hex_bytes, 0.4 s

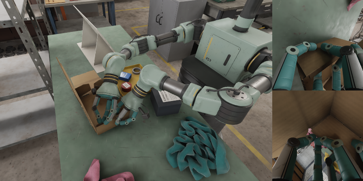R -114 517 351, -13 56 -82, 90 42 14, 2, tips 0 -12 148, -1 0 141, -11 7 148. L -57 568 383, -51 80 -32, -31 -51 -80, 15, tips 0 17 145, 13 -4 144, -15 -8 145. Base. Camera 1460, 2 71 71, 100 -3 0

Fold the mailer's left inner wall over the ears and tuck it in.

82D80481D800800800C6B800800800871839800800800800800800800800800800C9280081D8098077E48057EE7FE80E800800800
